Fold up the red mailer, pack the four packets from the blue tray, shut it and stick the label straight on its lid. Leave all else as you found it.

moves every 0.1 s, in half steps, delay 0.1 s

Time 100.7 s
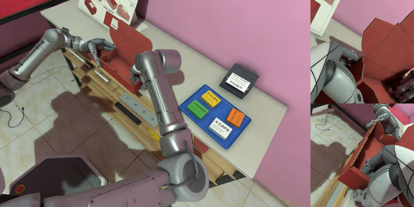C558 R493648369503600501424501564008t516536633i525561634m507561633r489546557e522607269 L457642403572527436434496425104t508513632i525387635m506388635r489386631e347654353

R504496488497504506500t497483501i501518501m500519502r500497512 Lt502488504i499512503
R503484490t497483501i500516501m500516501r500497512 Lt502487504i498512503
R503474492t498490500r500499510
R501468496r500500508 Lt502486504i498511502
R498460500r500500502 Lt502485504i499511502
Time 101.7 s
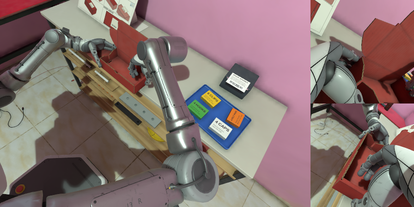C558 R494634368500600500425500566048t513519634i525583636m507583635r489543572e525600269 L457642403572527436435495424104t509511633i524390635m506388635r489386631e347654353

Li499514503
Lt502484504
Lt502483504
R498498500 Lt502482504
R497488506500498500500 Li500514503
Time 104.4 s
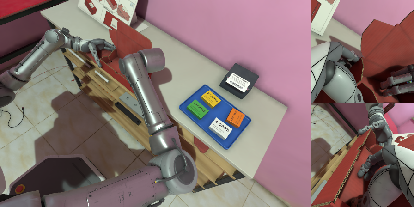C558 R484647382510597522423494564047t513519634i525581635m507583635r489543572e518613272 L457642403572527436435495424104t509511632i524385634m506381632r489381628e347654353

Li502490493m500492494
Lt499509495i502487491r500494496
Ri500500499 Lt499509496i501488491
Ri500499500 Li499493495
Ri500499500 Lt499505498
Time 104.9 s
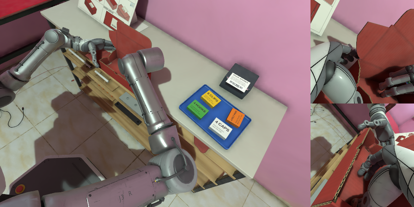C558 R484647382511597521423495564048t513519634i526584636m507583635r489543572e517612273 L457642403572527436435496424104t507523626i526374626m507372625r489371621e347654353

Ri500499500
Ri500499500
hold
Ri500498500 L495498505
R503516496t500499500 L486496512
L472490522
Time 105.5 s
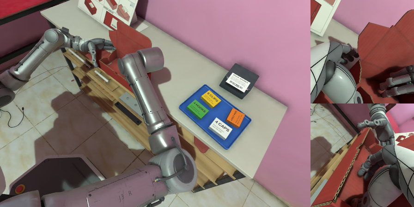C558 R484647382511597521423495564048t513519634i526584636m507583635r489543572e517612273 L457642403572527436435496424104t507526626i525372625m507372625r489371621e347654353

L458486534
L445484544
L444484546
Ri499497500 L465490529
Ri499497499
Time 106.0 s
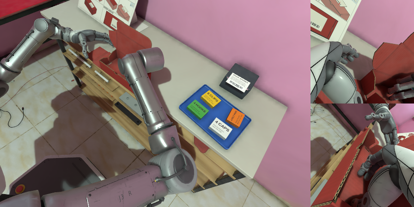C558 R484647382511597521423495564048t513519634i526583636m507583635r489543572e517612273 L444639414572527436435496424104t507526626i525372625m507372625r489371621e339650359

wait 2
Rt500499501i501501500
Ri501502501
hold
L502500500
Rt500498501i500502500
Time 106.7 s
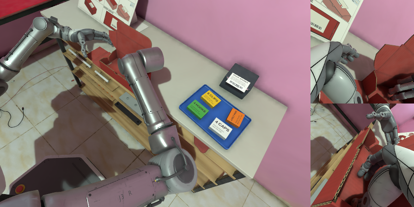C558 R484647382511597521423495564046t513520634i526581635m507583635r489543572e517612273 L444638414572527436435496424104t507526626i525372625m507372625r489371621e338650360

hold
hold
hold
Lt500499501i500502502m500501501r500503501
Lt501494503i501508506m500505504r498524505
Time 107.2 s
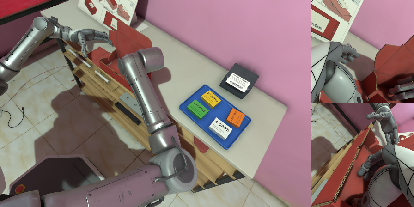C558 R484647382511597521423495564047t513520634i526583635m507583635r489543572e517612273 L444639414572527436435496424104t507526626i525372625m507372625r489371621e339650360

Rt499497501 Lt501488506i501511508m500511508r498569490
Lt502486506i501512507m500514508r500579462
Lt501489505i500511506m500511507r502556450
Lt501494502i500506502m500506503r503521460
hold
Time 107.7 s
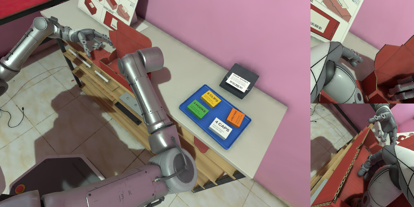C558 R484647382511597521423496564047t513519635i526583635m507583635r489543572e517612273 L444639414572527436435496424104t509511633i526386634m506386635r488454583e339650360

Rt499497500 Lr501501493
L494498499504500501500t501496501i500499500m500503500
L464498497516494500500t501492501i500501499m500506500
L436498496526488502500t502489501i500505499m500509500
L426498495530486503500t502489500i500509499m500510500
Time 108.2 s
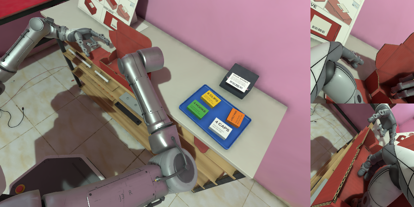C558 R484647382511597520423496564047t513519634i526583635m507583635r489543572e517612273 L439639414574533441437501422096t510504634i525393636m506391635r490456572e336650359

Rt499496500 L432498496528486502500t502490500i500509500m500511500e452508454
L440502495526488504500t502490500i500510500m500511500e460508455
L446502494523488506500t502490500i500510500m500511500
L455504493519488505500t502489500i500511500m500511500
L464504495516490504500t502490500i500511500m500511500
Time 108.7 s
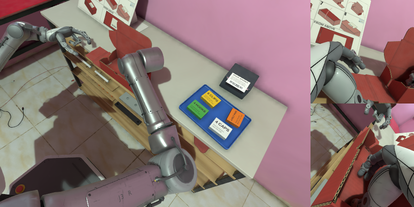C558 R484648382511597521423495564048t513519634i526583635m507583635r489543572e517612273 L422639414579548461447519417064t512488634i525408635m506408635r490456572e322652347

L474506496513490506500t499500500i500501500m501500500
L481508495511490508500t500495500i500503500m500502500r500500498
Ri500500501 L485514494509490507500t500501500m500502500r500501500
Rt499497501 L489518494505490507500t501497500i500505500m500505500
L492522497503490507500t500498500i500505500m500505500r500500501
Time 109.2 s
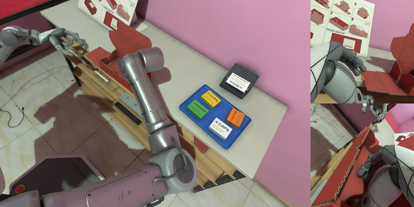C558 R484648382511597521423495563048t513518634i525582636m507583635r489543572e517612273 L415643414579556474454525415050t513482634i525415636m507415635r490457571e318654338

L496522497501490506500t500495500i500502500m500501500
Lt501487498i500505499m500505499r500500497
L500504498t500501500i500501500m501500500r499500500
Ri500500499 Lt500503500m500501500
Lt499506501r500500502
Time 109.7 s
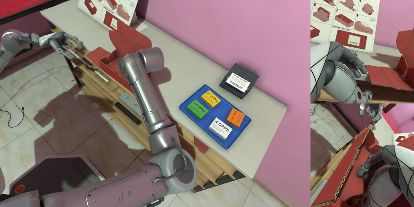C558 R484647382511597521423495563047t513519634i525582636m507583635r489543572e517612273 L414646414578559479458524413039t514475634i525421635m507420635r489457570e319655333

L503508496500498502500
L503540490491492505500
L509566483485486506500
L524558475490488502500
L541534468496494501500
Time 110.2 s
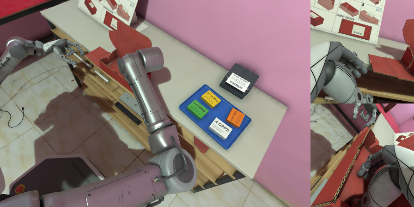C558 R484647382511597521423495564047t513519634i525582635m507583635r489543572e517612273 L415656411578560480463517409044t514479634i525420635m507419635r489457572e322657328

L546508467
L548488467e522506491
L550482463e510502502
L550484463500502502500i501500500e505500507
L543486468497506504500e505498517
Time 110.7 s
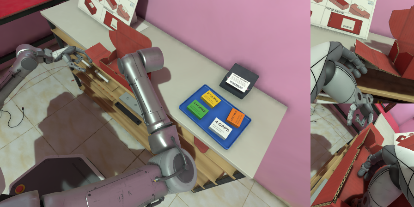C558 R484647382511597521423496564047t513519634i525582635m507583635r489543572e517612273 L428656402578560480465516408043t514479634i525420635m507419635r489457572e330660322

L532482479499514506500e500494540
L519468493500528512500i500499500e482480590
L512454504501542518500e466460641
L510450512507554521500e467438665
L512454514515560519500e480426659
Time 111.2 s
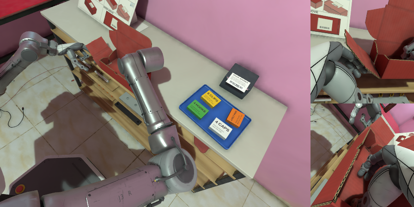C558 R484647382511597521423495564047t513519634i525582635m507583635r489543572e517612273 L434649398564568463442511419044t514479634i525420635m507419635r489457572e327656339

L516462513531562507500e491432622
L521472511547560495500i501499500
L525480510557560486500
L525486508560560481500
L525486510557562474500e519468549
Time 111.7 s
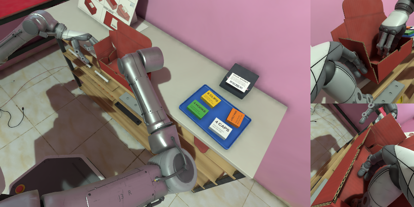C558 R484647382511597521423496564047t513519634i525582635m507583635r489543572e517612273 L438642402542584465410533471043t514479634i526420635m507419635r489457572e324640369

L524484514553564472500e533472548
Rt500497500 L524476516547566473500e547468552
L524468514538564476500i500498500
L525460508529556480500i500497500
L526460500521546485500i500497500
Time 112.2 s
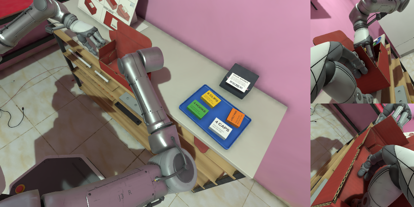C558 R484648382511597521423495564048t513518634i525582635m507583635r489543572e517612273 L445637406546586476425552541043t514479634i526420635m507421635r489457572e334631383

Rt500498501i500501501 L535476485513530492500m500498501
L543496472508514499500i500497501
L543512468509504509500
L537522471513498518500i501494501
L528526478520496525500i501495501
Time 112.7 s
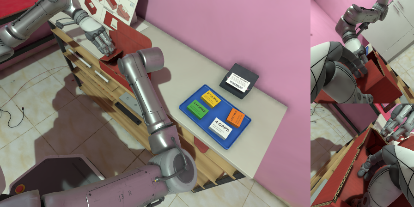C558 R484647382511597521423495563047t513519634i525582636m507583635r489543572e517612273 L454634401542588477435547560044t514479634i526419636m507419636r489457572e346626389

L517528482527494533500i500497500
L512524486536494544500i500499500
Ri501501500 L510520489537494546500i499503500
L507510495524496530500i500503500m500501500
L502504498509498509500
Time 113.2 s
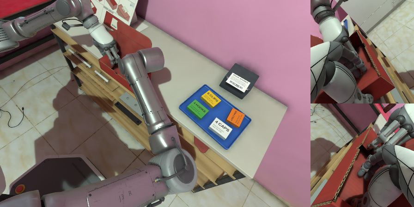C558 R485647382511597521423495564047t513519634i526583636m507583635r489543572e517612273 L457641399510599505423505564045t514479634i526417636m507419636r489457572e353619395

hold
Li500502500
Li500502499m501501499
L502500500501500504500t500498500
L502504502500500516500t501495500m500501500
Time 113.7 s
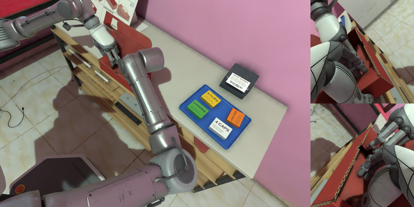C558 R485647382511597521423495564047t513519634i526583636m507583635r489543572e517612273 L457641399509599506423503563044t514479634i526419636m507419635r489457572e354618395

L501510504500500524500i499500500m499500500
L499512504502498525500t501495500
L499512504505498521500t501496500
Ri500500499 L498510502508500515500t501496500
L498510502508500511500t501496500
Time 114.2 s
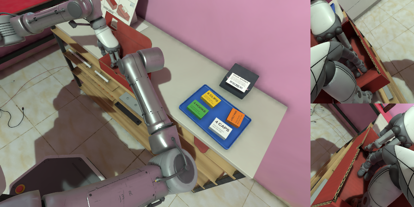C558 R485647382511597521423495564047t513519634i526583636m507583635r489543572e517612273 L456644400490599509423487563038t515473634i525419635m506418635r489457572e361613398

L498508502507500509500t501496500
L498506502505500507500t501496500m501500500
Ri500500501 L498502502
L498502500t500497500
L498500500t500497500
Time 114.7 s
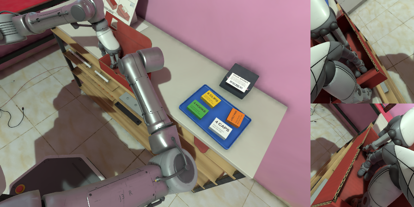C558 R484647382511597521423495564047t513519634i526583635m507583635r489543572e517612273 L455645401484598513424479562033t516467634i525418635m507418635r489457572e363612398

L498500502498500498500
L495498503492500489500t501497500
L493496503483500479500t500494498i500504499m499504499r500500499
L493496505476500470500t501485495i500509499m499509498r500500497
L493496507473500467500t501487495i500508499m499508498
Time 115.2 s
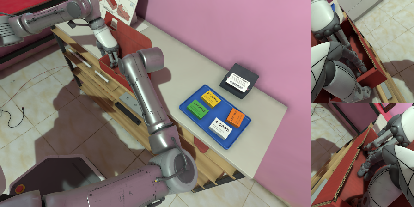C558 R484647382511597521423495564047t513519634i526583636m507583635r489543572e517612273 L454644401495600504423493563029t516464634i525419635m507419635r489457571e359614398

Ri499500500 L493496505476500472500t501486495i500507499m500506499r500500497
L498496502485500481500t501486495i499505499m500504499r500500497
L502498498497500493500t500486495i499506499m500504499r500500497
L505500497505500505500t500486495m500505499r500500497
L505500495508500511500t500485495i500506499m500505499r500499497
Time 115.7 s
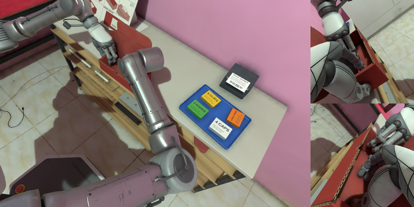C558 R484647382511597521423495564048t513519634i525582635m507583635r489543572e517612273 L454644402512599491424515563018t517459632i525426634m506425634r489457566e352619394

L507502493512500516500t500483494m500505499
Ri501501500 L505506493512500516500t500482494i499506499m500505499r500499498
L505508495512500514500t500480493i499507499m500506499r500499498
L505512495508500511500t501478492i499508499
L505514495507500509500t501476490i499508498m500507498r500499499
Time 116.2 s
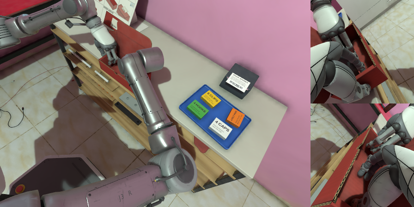C558 R484647382511597521423495564048t513519634i525583635m507583635r489543572e517612273 L454644402501600500423501563017t517460633i525427634m507427633r489455563e356616397

L503516496505500509500t501474489
L503518496505500507500t501473488i499508498r500499499
Lt501472488m500508499
Lt503472488i499510498m499510498
L500518498t503472488r500500499
Lt503472488
Lt503472488
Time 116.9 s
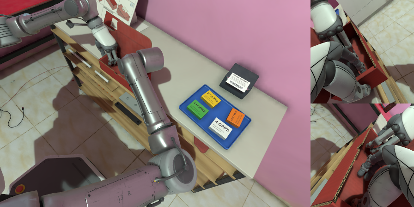C558 R484647382511597521423495563048t513519634i526583635m507583635r489543572e517612273 L454644401498600503423496563017t517461634i525428634m506427633r489454561e357615397

Lt503472488
Lt503472487
L500510500496500497500t503472487
Rt500498501 L498504502493500493500t503472488
L498498502493500493500t503472488
L500494500493500493500t503473488i499511497m500510496
Rt500498500 L502492498t503474488
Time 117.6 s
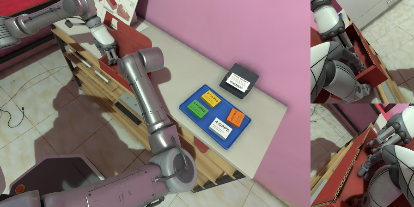C558 R484647382511597521423495564048t513519634i526583635m507583635r489543572e517612273 L454644402502600498423503564015t517460633i525428634m506428634r489454561e355616397

L502492498498500498500t503474488
Lt502474488
Rt500499500 Lt502475489
Lt502475489
Lt502475489
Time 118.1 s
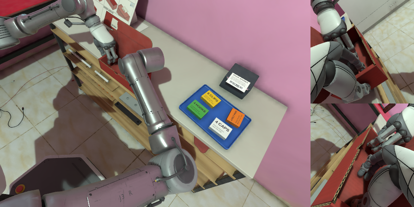C558 R484647382510597521423494564048t513518634i526582635m507583635r489543572e518612273 L454644402505600496423507564014t517459633i525428634m506428634r489454561e354616396

Lt502475489
Lt502475489
Rt500500501 Lt502475489
Lt502474489i499511497m500510497
Lt502474489
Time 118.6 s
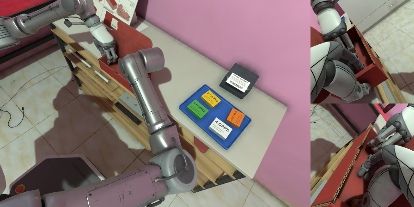C558 R484647382510597521423494563048t513518634i526582635m507583635r489543572e518612273 L454644402505600496423507564012t517458633i525430634m506430633r489454561e354616396

Lt502474488
Lt502475488m499507497
Rt500501500 Lt502474488i499509497m499507497
Lt502475489i499508498
Lt502475489
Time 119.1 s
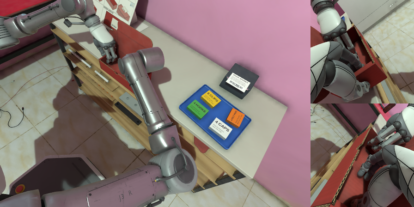C558 R484647382511597521423495564048t513518634i526582635m507583635r489543572e518612273 L453644402505600496423507564005t518455632i525434633m506434632r489454561e354616396

Ri500502501 Lt502475489m500506498
Rt500502500i500503501 L505498493502500502500t502475488
L507500493505498507500t501475488
Rt500503500i500503500 L509502493509498509500t501475488
Ri500503500 L509502491509500509500t501475488
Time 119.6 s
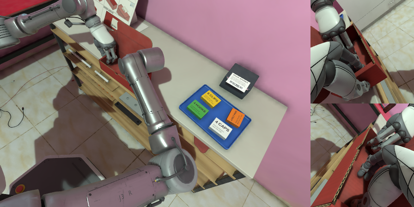C558 R485647382511597521423495563048t513518634i525582636m507583635r489543572e518612273 L453644402502600498422503563004t518455633i525435634m506434633r489454561e355616397

L507502491507500509500t501475488
L507504493507500507500t501475488
Rt501504500 L507506493507500507500t501475488
L507508491505500507500t501475488
L507508493505500507500t501475488
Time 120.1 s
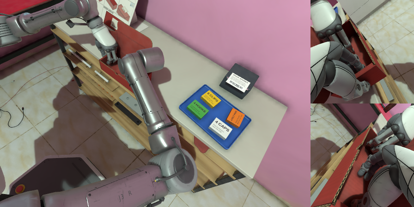C558 R485647381511597521423495563049t513518634i525583636m507583635r489543572e518612273 L454644402495600504423493563004t518455633i525435633m506435632r489454561e357614398

Rt501505500 L507508493505500507500t501474488
Ri501501500 Lt501474488
Lt501474488
Lt501474488
Lt501474488
Rt501506500i501500500 Lt501474488m500504499
Lt500474488
Rt501506499 Lt500477489i499505498m500503499
Ri500499500 L505514495498500498500t499481492i500502499m500501500
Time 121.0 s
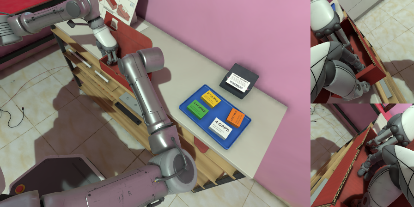C558 R485647381511597521423495564049t513518634i526584635m507583635r489543572e518612273 L454644402492599507423490563004t518456633i525435633m506435632r489454561e359613398

Rt501507499 L505518495495500495500t498484494i500501500m500499501
L503520494495500495500t501486494i500499500
L503518494495500495500t501487495m500499500
L503518494t501488496i500499500m500499500
Rt501508500 L503522494496500497500t501488496i500499501
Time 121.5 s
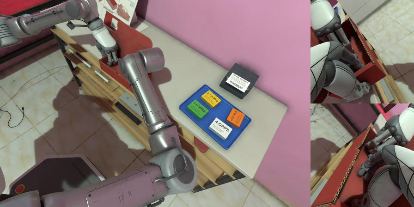C558 R485648381511597521423495564049t513518634i526584635m507583635r489543572e518612273 L454646402497600503422496563007t517457633i525434633m506434633r489453560e357615397

Ri499498500 L503524494496500497500t501489497i500499501m500499501
L501526496t501488496m500499500r500500501
Rt501508500 L501528496496500501500t501488496i500499500m500499500
L501532496496498501500t501488496m500499500
L501534496494498501500t501488496
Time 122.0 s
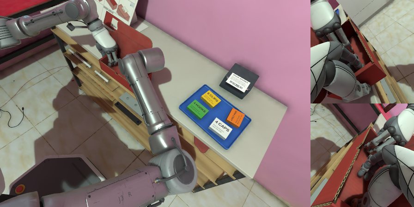C558 R485647381511597521423495563047t513519634i525582635m507583635r489543572e517612273 L455647402500600503423498563011t517460634i525433634m506433633r489453558e356616396

L499536496t501487496
Lt501486496
Ri501499500 L496536497t501486496
L496536497493500503500t501486496
L496536497t501486496
Lt502486496
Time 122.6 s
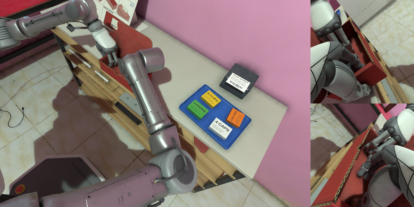C558 R485647381511597521423495563047t513519634i526582635m507583635r489543572e517612273 L455647402502600503423500563014t516462635i525432634m507432633r489454557e356617396

Lt502486495
Ri500500501 Lt502486495
Lt502486496
Ri500501500 Lt502486496
Lt502485496
Lt502485496
Lt502485496
Rt501506499 Lt502486496
Ri500501500 Lt502486495
Lt502486495
Lt502486495
Lt502485496
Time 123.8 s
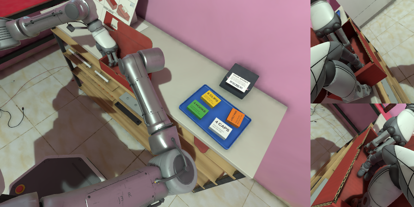C558 R485648381511597521423495563047t513519634i526582635m507583635r489543572e517612273 L455647401502600503423500564014t516462635i525432634m507432633r489454557e356617396

R498516500t501506500 Lt502485496
L496532497t501486496i500499500m500499500r500500502
L496520497t500494498i501497501m500497501r500501506
L497506495t499506499i501494501m500494501r500502510
Ri500502500 L499490496t498512499i501493501m500493501r500503510
Rt501506500 L498472498t498512499m500495501r500502508e510492503
L498452500r500501508
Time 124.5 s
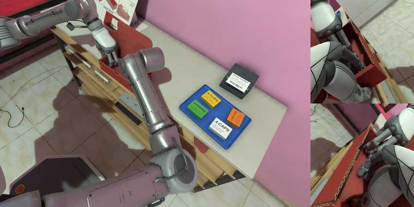C558 R485648381511597521423495564047t513519634i526582635m507583635r489543572e518612273 L455646401501600500423500563027t515469634i526426635m507426635r489456566e356616396

L498442500t499503500r500500505
L498442502r500500503
Rt501505500 L495446505498496500500
L489454508487482492500
L482466513476468484500
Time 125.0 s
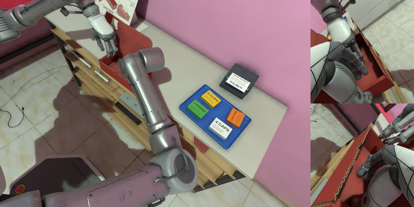C558 R485648381511597521423496564047t513519634i526583635m507583635r489543572e518612273 L454631402501600499421502561034t514475634i526425635m507424635r489457572e357611399

L475476520465452476500
Ri500500501 L470484524456442471500
L468490525452438468500
Rt501505500 L472494522458444473500
L484498512476466484500
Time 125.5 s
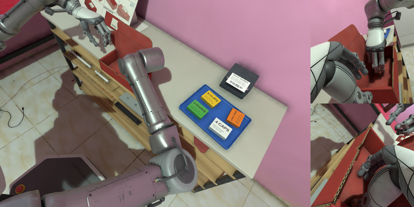C558 R485647381511597521423495564048t513519634i525582636m507583635r489543572e518612273 L448624406532590471408536511034t514475634i526424635m507424635r489457572e340622392

hold
Ri501501500
hold
hold
L499504518468482499500e506518487
L498506538438464497500
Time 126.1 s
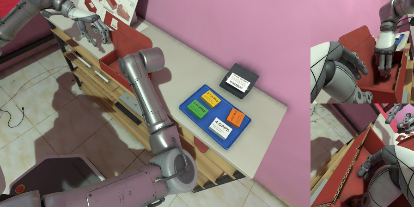C558 R485647381511597521423495564048t513519634i526583636m507583635r489543572e518612273 L447624407539587469409541500034t514475634i526424635m507424635r489457572e335626387

L499508546428456495500
Ri500501500 L499510544426454497500
L504510543426454497500
Ri500501499 L505510543430456497500
Rt501506499 L515508547438462497500
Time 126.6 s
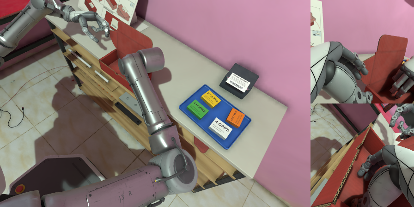C558 R485647381511597521423495564048t513519634i526583636m507583635r489543572e518612273 L448625417559554441421524443034t514475634i526424635m507424635r489457572e335635380

L525508550450468498500
L539504547472480500500
Rt501506500i500499501 L551500536
L552498516
L543498495
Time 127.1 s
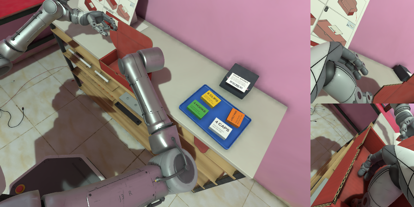C558 R485648381511597521423496564048t513519634i526583635m507583635r489543572e518612273 L457625430574530440437500422034t514475634i526424635m507424635r489457572e344636379

L526500478
L507500471
L484502461500500500500
L469502451
L471506449
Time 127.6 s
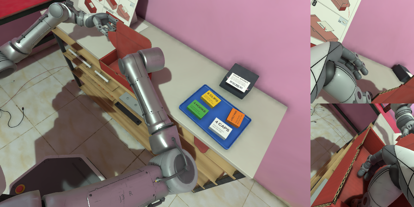C558 R485647381511597521423495564048t513518634i526583636m507583635r489543572e518612273 L461625424574531440437500422033t515474634i526424635m507424635r489457572e346638377

Rt501507500 L485506453
L500504464t499504501e500518476
L513500470e513514484
L525496471t499506501
L530492474
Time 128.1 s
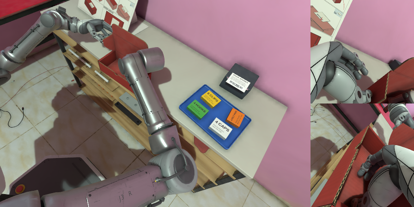C558 R485647381511597521423495564047t513520634i526583636m507583635r489543572e518612273 L458626414574531440437500422031t515472634i526424635m507424635r489457572e341643370

L523492483t499505501
Rt501505500 L509496493
hold
hold
L517498495t501495500i500503500m500503500
